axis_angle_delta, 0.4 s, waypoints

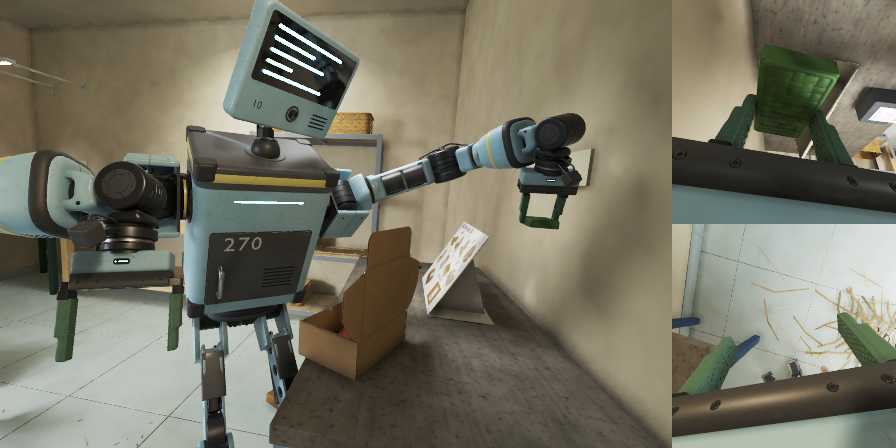R 436 -283 170, 33 -6 -94, -20 -98 -1, 110. L 475 572 335, -25 28 -93, -75 -67 0, 57. Base. Camera 909 -240 391, -86 49 -12, 49 87 5

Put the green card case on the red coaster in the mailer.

right position: 0.0 0.0 0.1
left position: 0.0 0.0 0.0; rotation: -0.14 -0.98 -0.13 0.1; gripper: 5.0
base: -0.8 0.1 1.1
